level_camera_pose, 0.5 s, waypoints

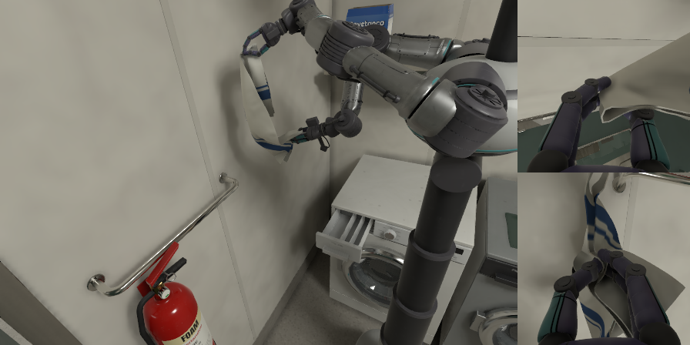R 52 373 749, -84 33 44, -40 17 -90, 0, tips 0 -4 97, 8 0 98, -8 1 97. L -50 122 784, -91 41 3, 41 91 -2, 0, tips 0 5 97, 8 1 97, -8 1 96. Camera 1803, -7 54 84, 99 13 0
R513593437416533544460517410000t500500500i500500500m500500500 L488530446409541503541591498000t500500500i500500500m500500500

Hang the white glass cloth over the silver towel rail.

R514603439415535539465517408000t500532468i500472477m500474479 L488531446t500466467i500526477m500524480
